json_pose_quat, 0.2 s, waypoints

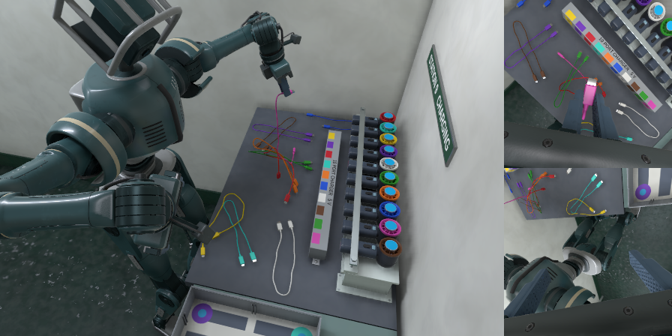R 356 -313 469, -28 52 -81, 14 -81 -57, 110. L 358 299 385, 25 22 -94, 69 -72 2, 14. Base. Camera 680 -649 1012, -30 65 -69, 91 41 -1
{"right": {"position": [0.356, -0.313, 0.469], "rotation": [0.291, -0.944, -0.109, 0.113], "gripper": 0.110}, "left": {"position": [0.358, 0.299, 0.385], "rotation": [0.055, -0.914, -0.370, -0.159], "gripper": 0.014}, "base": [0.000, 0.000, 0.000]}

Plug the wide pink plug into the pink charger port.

{"right": {"position": [0.356, -0.312, 0.470], "rotation": [0.287, -0.945, -0.107, 0.112]}, "left": {"position": [0.364, 0.295, 0.510], "rotation": [0.030, -0.922, -0.254, -0.293], "gripper": 0.000}}
